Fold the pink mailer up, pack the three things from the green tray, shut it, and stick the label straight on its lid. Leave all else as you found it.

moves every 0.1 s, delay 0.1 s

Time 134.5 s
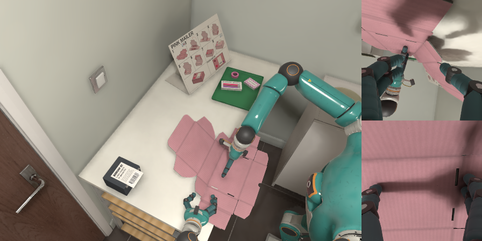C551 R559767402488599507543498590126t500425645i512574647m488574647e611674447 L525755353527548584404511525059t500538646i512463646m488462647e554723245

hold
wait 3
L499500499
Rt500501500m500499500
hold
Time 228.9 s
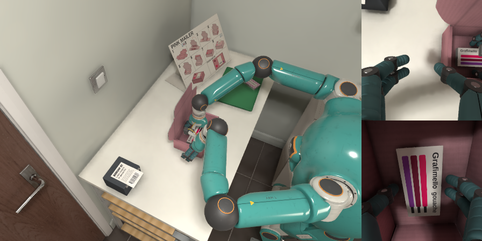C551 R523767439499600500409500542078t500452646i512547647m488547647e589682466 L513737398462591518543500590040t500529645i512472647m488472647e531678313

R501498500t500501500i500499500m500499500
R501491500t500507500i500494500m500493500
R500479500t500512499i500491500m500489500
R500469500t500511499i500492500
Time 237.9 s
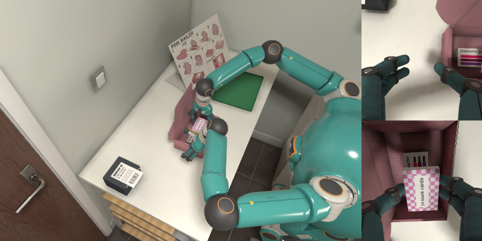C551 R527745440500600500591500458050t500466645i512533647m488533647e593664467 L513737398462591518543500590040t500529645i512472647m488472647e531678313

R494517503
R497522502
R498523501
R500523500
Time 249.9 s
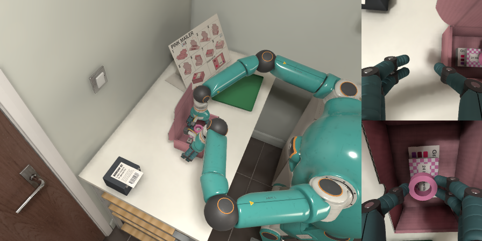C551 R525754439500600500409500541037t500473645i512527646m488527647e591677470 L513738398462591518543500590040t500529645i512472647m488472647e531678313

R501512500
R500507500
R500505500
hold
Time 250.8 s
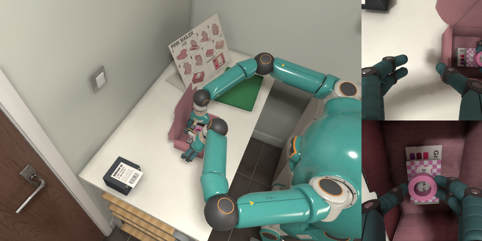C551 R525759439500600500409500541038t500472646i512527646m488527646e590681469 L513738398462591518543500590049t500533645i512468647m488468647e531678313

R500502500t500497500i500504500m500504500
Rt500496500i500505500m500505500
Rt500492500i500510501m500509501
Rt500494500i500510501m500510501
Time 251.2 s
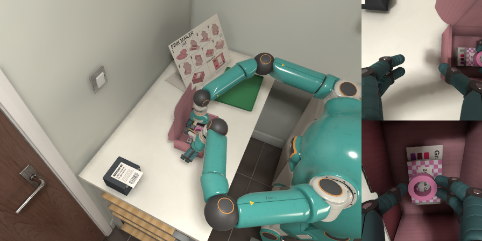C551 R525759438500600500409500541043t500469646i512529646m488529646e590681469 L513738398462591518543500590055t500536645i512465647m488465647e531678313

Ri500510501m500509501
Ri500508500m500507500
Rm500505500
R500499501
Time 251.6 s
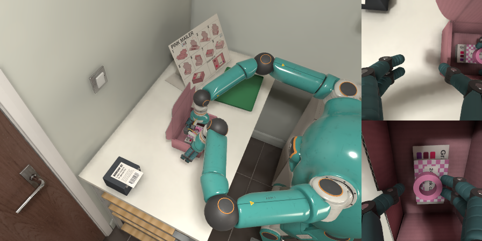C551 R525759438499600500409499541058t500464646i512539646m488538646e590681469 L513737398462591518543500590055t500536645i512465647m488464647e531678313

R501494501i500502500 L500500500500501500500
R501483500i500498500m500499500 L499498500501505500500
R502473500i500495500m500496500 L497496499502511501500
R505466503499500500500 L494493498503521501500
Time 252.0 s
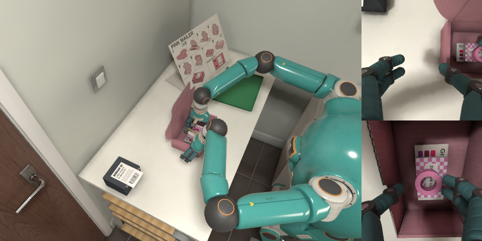C551 R525754439500600500409500541060t500464646i512540646m488540646e591679470 L512737398463590521547499588055t500537645i512465647m488464647e532678312

R509465510497500501500i500496500m500496500e515478516 L492491497505530501500
R511464523493500503500m500498500e524479528 L491489498506535501500
R512465534490500504500 L491489498506536502500
R513465540490500504500 L491489499505537502500
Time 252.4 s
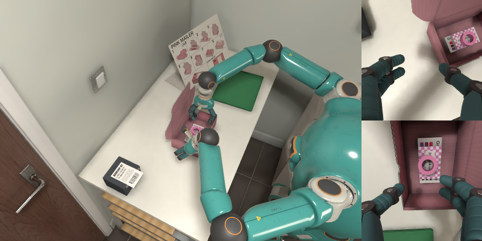C551 R529739445496600493409500541056t500464646i512536646m488536647e597670477 L509733397474587542580495559055t500537645i512465647m488464647e535678300

R513465541490500505500 L490488499506537502500
R512465540489500505500 L489488499506537502500
R512466541489500504500 L490488498506537502500
R512466541490500504500 L490488499506537502500
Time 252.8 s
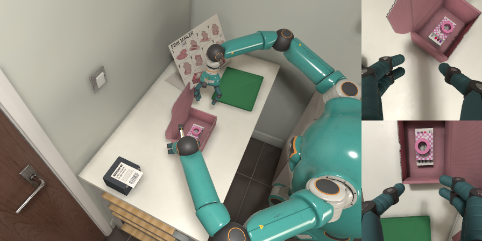C551 R534724462489597477409500541055t500464646i512536646m488536647e611667492 L505727397498582557599496510055t500537645i512465647m488464647e537681295

R512467539490500505500 L491489500506536502500
R510473532491500504500e518495510 L493491500505530501500
R507481523494500503500e510495505 L495493500504522501500
R503489512497500501500e505499502 L497496500502512501500
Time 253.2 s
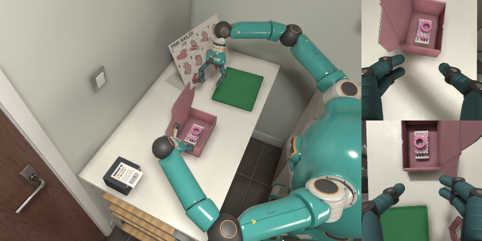C551 R538711477484592464409500541055t500464646i512536646m488536647e621666499 L502723397523578558593499464055t500537645i512465647m488464647e533686302

hold
hold
R500499499
hold
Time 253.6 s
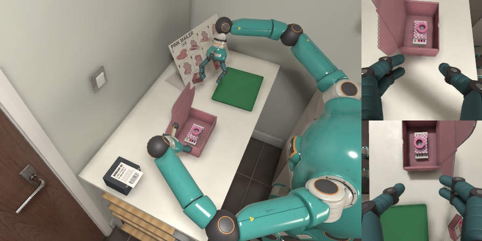C551 R538709479483591463409500541055t500464646i512536646m488536647e623666499 L502722397527577557591500458055t500537645i512465647m488464647e532687305

hold
hold
R500501500
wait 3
R491501504t500505500i500495500m500495500 L489500505t500495500i500505500m500505500
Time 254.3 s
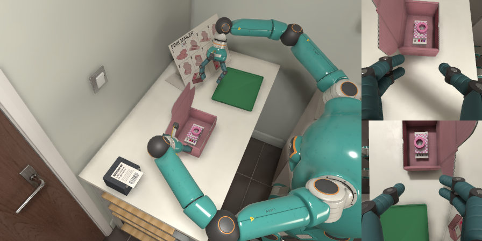C551 R538709479483591463409500541055t500464646i512536646m488536647e623666499 L502722397526578557591500458055t500537645i512465647m488464647e532686305

R481502509500501500500 L478501510
R472503513t500505500i500495500m500495500 L470502515500501500500i500505500m500505500
R467503515t500505500i500495500m500495500 L466502518t500495500i500505500m500505500
R471508511t500505500i500495500m500495500 L472506519t500495500i500505500m500505500
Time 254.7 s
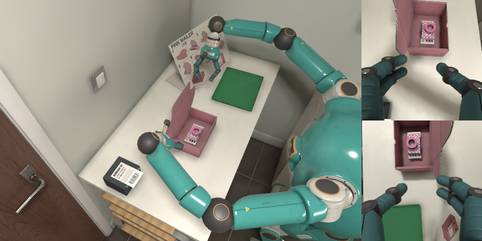C551 R530710483483591463409500542046t500468646i512531647m488532647e615668495 L492723401527578557591500458046t500532645i512469647m488469647e530687314

R478515504501501500500t500505500i500495500m500495500 L483512519i500505500m500505500
R485520498t500505500i500495500m500495500 L493517518500500501500t500495500i500505500m500505500
R491522493t500505500i500495500m500495500 L502519517t500495500i500505500m500505500
R495522492t500505500i500495500m500495500 L505519514i500505500m500505500
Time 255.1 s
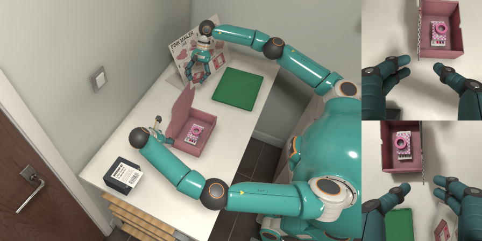C551 R521717484483591463409501543035t500474646i512526647m488526647e602673485 L486728409527578557590500457035t500527645i512475647m488474647e529689330

R496520492t500505500i500495500m500495500 L506517512t500495500i500505500m500505500
R496517493t500505500i500495500m500495500 L505515511t500495500i500505500m500505500
R497516493t500505500i500495500m500495500 L505514510i500505500m500505500
R498512495t500505500i500495500m500495500 L504511508t500496500i500505500m500505500
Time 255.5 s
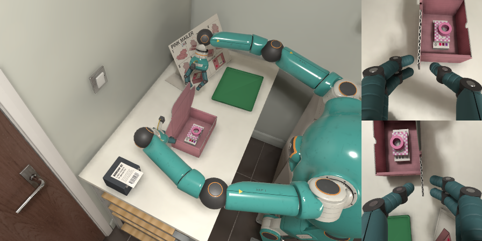C551 R519725480483592464410500543023t500480646i512520647m488520647e602676486 L488736414527578557590500457024t500521645i512480647m488480647e529693332

R499506498t500505500i500495500m500495500 L503506504t500496500i500505500m500505500
R500502499t500505500i500495500m500495500 L501502501t500496500i500505500m500505500
R500501500t500505500i500495500m500495500 Lt500496500i500505500m500505500
Rt500505500i500495500m500495500 Lt500496500i500505500m500505500
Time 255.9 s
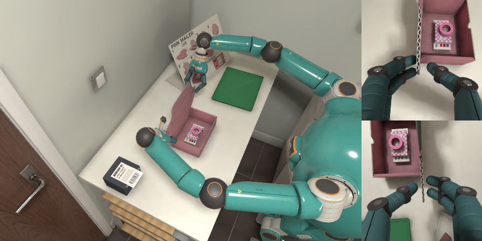C551 R519728479483592464410500543012t500486646i512515647m488515647e602678486 L489738416527578557590500457014t500516645i512486647m488485647e530694333

Rt500505500i500495500m500495500 Lt500496500i500505500m500506500
R501500499500502500500t500505500i500495500m500495500 L500500500500499500500t500496500i500506500m500506500
R502500499500504501500t500505500i500495500m500495500 L501500500500497500500t500496500i500506500m500506500
R503500498500510501500t500504500i500495500m500495500 L504500498500490500500t500496501i500506500m500505500e499497477
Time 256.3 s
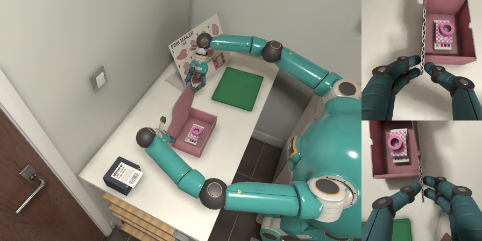C551 R519728479482592464410500545002t500491646i512509647m488510647e603678487 L489738416526578557591500458004t500512645i512491647m488491647e529695333

R505500496500518500500t500502499i500499499m500498499 L509501497500482500500t500496500e499495461
R507500494499524500500t500513493i500491495m500490495e526486519 L512501496500476500500t500494497i500505497m500506497
R508500493499526500500t500523486i500484491m500481490 L513501498500474500500t500483490i500513493m500515492
R507499492499526500500t500528482i500480489m500475487 L513501499500474500500t500475483i500520488m500523486
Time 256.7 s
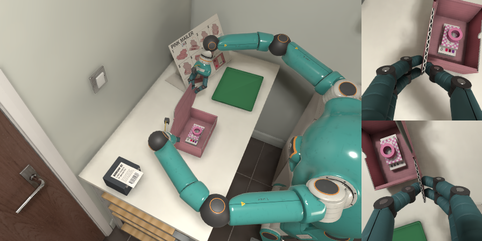C551 R521728478472591470426500567000t500493645i512507646m488510647e611674494 L492738415509578562599501485000t500510646i512495647m488493648e530692319

R506500491500526500500t500526483i500481490 L513501501500474500500t500474483m500524486
R504499490500526500500m500475487 L513501502500473500500t500475484i500520489m500525486
R503499490499526500500 L514501504500473499500t500476485
R502500489499526500500t500525484 L513501505501473500500
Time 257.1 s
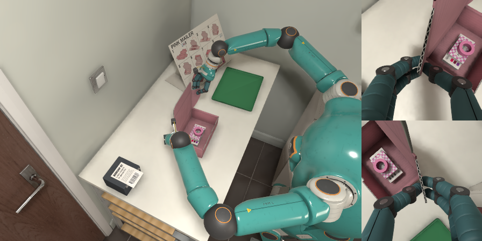C551 R524728475463591483457500590000t500494644i512506645m488510647e618668497 L497738414485578561597501523000t500508644i512496646m488493647e531686309

R502500488500527501500e500481494 L512502507501473500500
R501500487500527501500e498479490 L512502508501473501500e498497508
R500500487500526502500 L511502509501473501500e496501521
R500501488500526502500 L510502510501473501500
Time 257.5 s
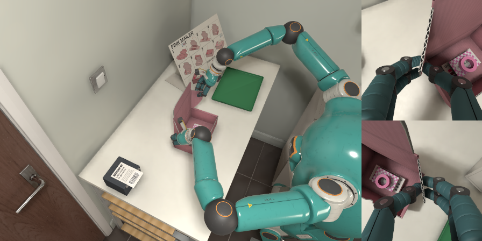C551 R525728471458591498495500600000t500494644i512507646m488509646e619660495 L502738416463577552582501558000t500508644i512495646m488493647e531682311

R499499488500526502500 L509501511502473502500
R498500488500527502500 L509501512502473502500
R497500488500527503500 L508501512503473502500
R501502488502523507500 L509503510504476505500
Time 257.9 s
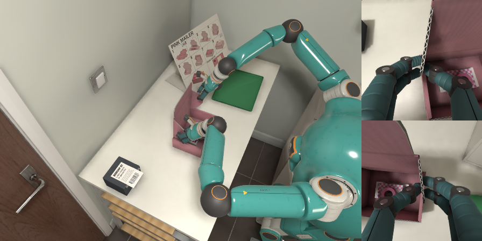C551 R525729467458590515533500594000t500494644i512507646m488509646e616655490 L506739420444575535554500584000t500508644i512495646m488493646e530684323

R506506488505518512500 L510506507506480510500
R512510488507512517500 L511510502509486516500
R516514489509506520500e498498497 L511514498511493520500
R515515491509500519500e497504500 L509514497510499519500
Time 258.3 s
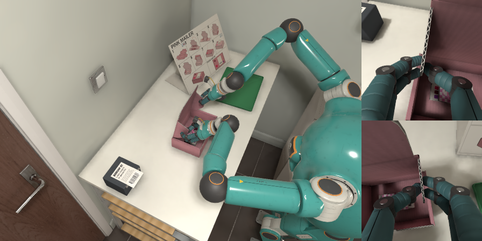C551 R529731463447579531554503584000t500494644i512507646m488509646e613651485 L510742421425561526531497595000t500508644i512495646m488493646e530689336

R511513493508497514500 L507512498507502515500e501510506
R509512496507496510500 L506510498504503512500e502487515
R507511497506496509500 L505510499503503511500e505462528
R507511498506495507500 L504510498502505509500e511449538
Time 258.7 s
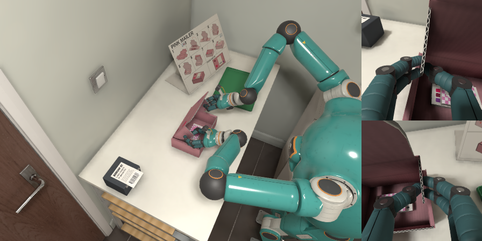C551 R534736461431563537550504587000t500494644i512507646m488508646e612654486 L513746420415541533535496594000t500508644i512495646m488494646e530692339

R507511499506493504500 L503510496499507508500e519446545
R505509499505494501500 L500507495498506505500e518460535
Le510480517
L499502499499501500500
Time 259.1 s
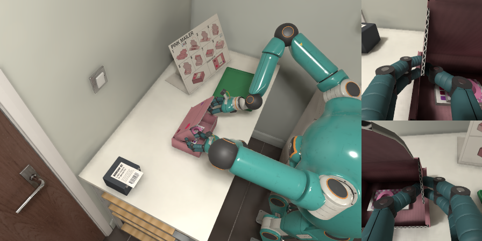C551 R537739460425556535543501590000t500494644i512507645m488508646e611658487 L514749418414532540542499591000t500508644i512495646m488494646e536673355

hold
R499501500
Rt500524486i500481491m500477488 L499500501
Rt500512494i500491496m500489495
Rt500499500i500500501m500501500
Rt500498500i500502500m500502500
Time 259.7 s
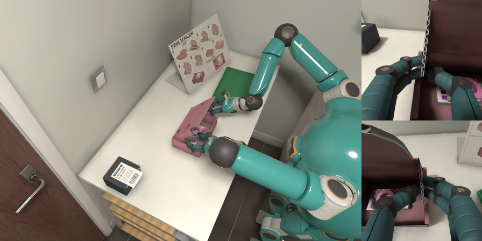C551 R537739460425556535543501590000t500494645i512507645m488509647e611658487 L513750418415532541543500590000t500508644i512495646m488494646e536672356

Rt500497500i500503500m500503500
Rt500497500i500503500m500503500
Rt500491500i500509500m500508499
Rt500482500i500520500m500515499
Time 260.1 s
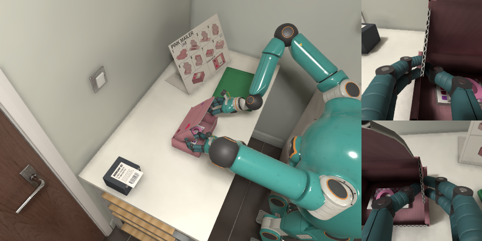C551 R537740460425556535543501590003t500491645i512510646m488512647e611658487 L513750418414532540543500590000t500508644i512495646m488494646e536672356

Rt500476501i500525501m500521500
Rt500481500i500518500
Ri500509500
hold
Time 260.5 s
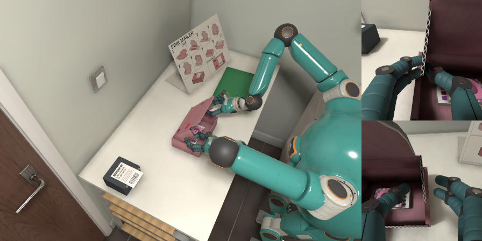C551 R537740460425556535543500590045t500469646i512532646m488530647e611658487 L513749418415532541543500590000t500508644i512495646m488494646e536671356

Rt500498500
hold
hold
R502498499
R506496497
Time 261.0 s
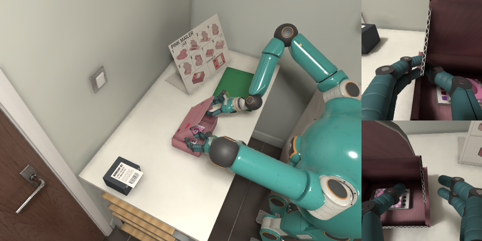C551 R537740460425556535543500590052t500465645i512534646m488534647e611658487 L513749418415532541543500590000t500508644i512495646m488494646e536671356

R513491494500499500500
R520485490501499499500e508486499
R523479485504493495500e513476496
R521474480507485490500e521466495
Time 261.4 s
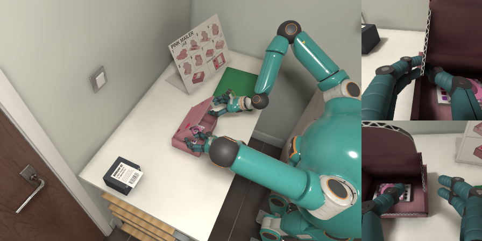C551 R543735457425557535541498591052t500465645i512534646m488534647e613655488 L513749418415532541543500590000t500508644i512495646m488494646e536671356

R520472478509479485500e529464496 L500503499
R518470477511476483500e532471501 L500503498e502498503
R509472476512474483500e526482503 L500504497e503495505
R496474477513473484500e514485496 L500504497e504495505
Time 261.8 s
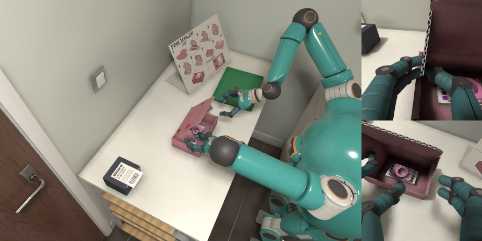C551 R552723447430568521509479597053t500465645i512534646m488534647e624641487 L513749418415532541543500590000t500508644i512495646m488494646e537671356

R481478478514472485500e500490491 Le502497503
R470479478514472486500e489491485
R464482479514472486500
R462481479514472487500
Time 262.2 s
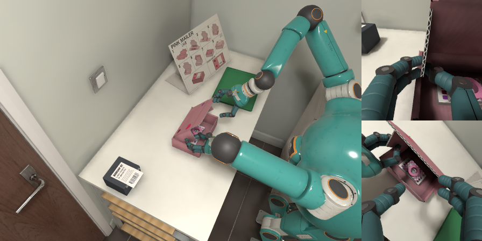C551 R543713437440579510465462586053t500465645i512534646m488534647e625637483 L513750418415532541543500590000t500508644i512496645m488494646e538670358

R462482479514472487500 Lt500476486i500519490m500525486
R462482478514471487500
R467484481512474489500
R474488485510480492500
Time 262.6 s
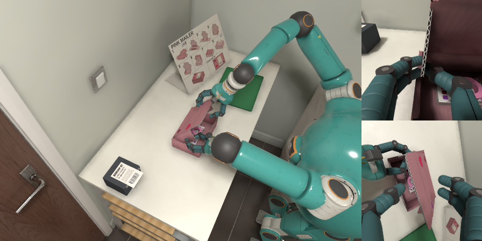C551 R528706427453588505428458555053t500465645i512534646m488534647e614637472 L513750418415532541543500590000t500509644i512496645m488494646e538670358

R484492491506487495500
R493497496503494498500
hold
hold
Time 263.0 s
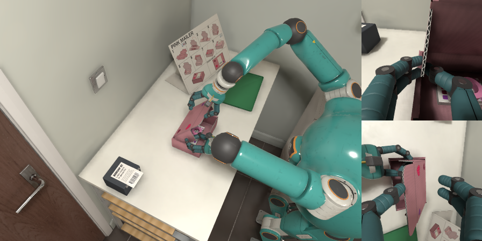C551 R523703424458591505417460539053t500465645i512534646m488534647e606640466 L513750418415532541543500590000t500509644i512496645m488494646e538670358

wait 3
R500499501
hold
hold
R499501500
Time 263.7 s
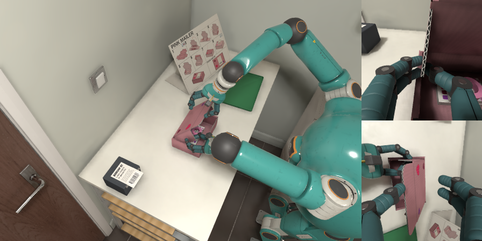C551 R523703424458590505418459540053t500465645i512534646m488534647e607640466 L513750418415532541543500590000t500509644i512496645m488494646e538670358

R495505502499500498500
R492509504497500495500
R488514506496501492500
R486517507496501491500
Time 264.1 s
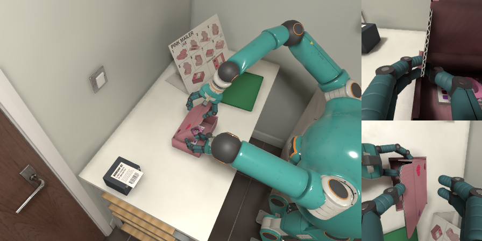C551 R521705425462592503416464541053t500465645i512534646m488534647e605642466 L513750418415532541543500590000t500509644i512496645m488494646e538670358

R492520503496500492500 Li500518491m500525485
R500520500496500494500
R507520497497500495500
R511522495498500496500e499505503
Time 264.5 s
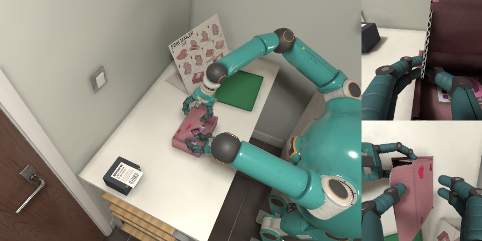C551 R519713426473596497413476543051t500466645i512534646m488534647e599649465 L514750418415532541543500590000t500509644i512496645m488494646e538670358

R510524495499500496500e498506502
R506527497499500496500t500495502e495510501 L499499500500501500500
R501529500499500497500t500494502e493512500
R496529503499500497500t500493502 L499499500500500499500
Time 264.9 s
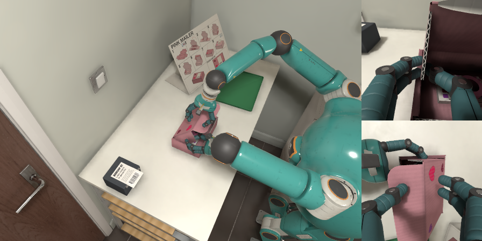C551 R522722424478597495412483543049t500468645i512534646m488534647e598652466 L514751417415532541544500590000t500509644i512496645m488494646e538670358

R491525506499500497500t500493501
R487522508499500497500t500494501
R485516508
R487512507500500500500
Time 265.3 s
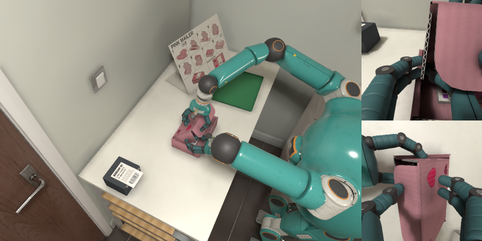C551 R518731426483598493411488544055t500462646i512534646m488534647e594660465 L513751417415532541543500590000t500509644i512496645m488494647e538670358

R492507504500500500500t500499500 L500499500
Rt500501500
Rt500502500 Li500517492m500526484
Rt500503500
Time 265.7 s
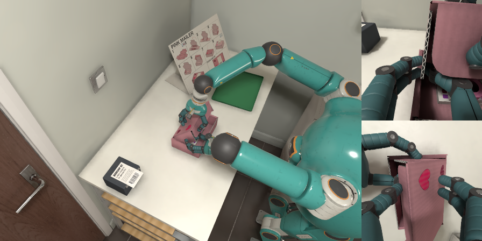C551 R515733427484598492411489544056t500461646i512534646m488534647e592663463 L513751417415532541543500590000t500509644i512496645m488494647e538670358

Rt500499500i500496501m500496500 Lt500481490i500513494m500520489
Rt500499500m500495500 Lt500493497i500505498m500507497
R500503501i500495500m500495500 Lt500501500i500499500m500499500
R501503500t500501500i500499500m500499500 L500499500t500502500i500498500m500498500
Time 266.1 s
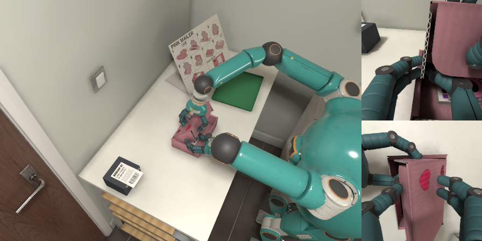C551 R515733427484598492411489544054t500461645i512532647m488532647e592663463 L513750417415532541543500590000t500509644i512495646m488494647e538670358

R501503500t500509499i500495499m500495499 L500498500t500503500i500497500m500497500
R502503500t500510499i500495499m500495499 L503497499500499500500t500503499i500496499m500496499
R502502500t500507500i500496499m500496499 L507498497499498499500t500512500i500487500m500487499
R501501500t500505500i500496500m500496500 L515500493498495497500i500487501
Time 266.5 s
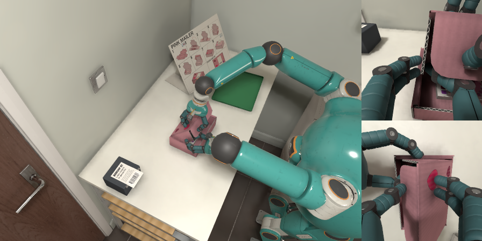C551 R516733427484598492411489544042t500468644i512527646m488528646e592663464 L514749417415533540543500590005t500513644i512492645m488490647e538669358

R501501500m500495499 L520500487498492496500t500507501m500490500
Rm500494499 L514498478498491494500
Rt500504500i500496500 L501495470497493492500e497485481
Ri500496499m500494499 L489493464496495489500
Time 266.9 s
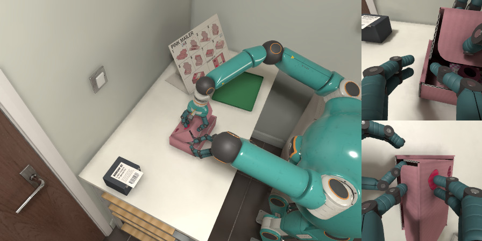C551 R517733427483598493411488544041t500469645i512526646m488527647e592662464 L520749411413539531534500594025t500522645i512480646m488479646e538668358

L483492461496496488500i500499500
Rt500505499i500497499 L483492466497497490500t500501500
Rt500506499m500494499 L487496474497498493500
L493498487498499496500
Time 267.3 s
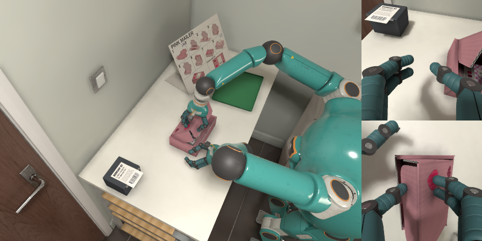C551 R517734427483598493411488544041t500468645i512525646m488527647e592663465 L514746394419554523528500596026t500522645i512479647m488479646e536659339

L498499496
Rt500505499i500496499
hold
R500501500500500501500i500497499 L499500499t500504500i500495500m500495500
R502503498502500504500t500504499m500495499 L496497492t500513500i500487500m500487500
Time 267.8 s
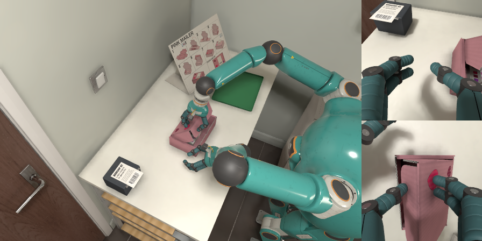C551 R517734427483598493411488544040t500469645i512525646m488526647e592663464 L513746392420556522527501596027t500523645i512479647m488479646e536657334

R505505496505501508500 L491493483t500516500i500484500m500484500e497503468
R508507494507501513500i500498500 L483489473502499499500e496510441
R510509493508501516500 L475489466504498497500e501514426
R511512493508501516500 L467492465509497495500t500502500e509518424
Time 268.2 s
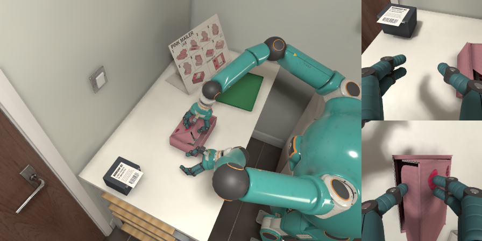C551 R518735426472596499413475543039t500470645i512525646m488526647e595658466 L509743386421557522527500596054t500537645i512465647m488465646e536658321

R511514494508501515500t500502500 L460496467513495492500e516515431
R510516494508500513500t500501500m500496499e500485482 L455498469516494490500
R509516495507500510500m500497499 L455498470517493490500
R507513495504501504500t500500501i500499499 L456498471517493491500
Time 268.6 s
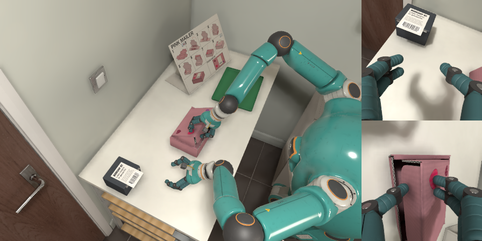C551 R522741424451587510422452539039t500470645i512526647m488526647e597650461 L493741371425561527519480596059t500539645i512463647m488463646e542664293

R507515496500502497500 L459503475515495491500
R505510497497502490500t500501500i500498500m500495499 L464506488510497494500e501510493
R504508498494502484500t500506499i500496500m500493499 L470510501505498497500
R504507498492501481500m500494499 L474514509
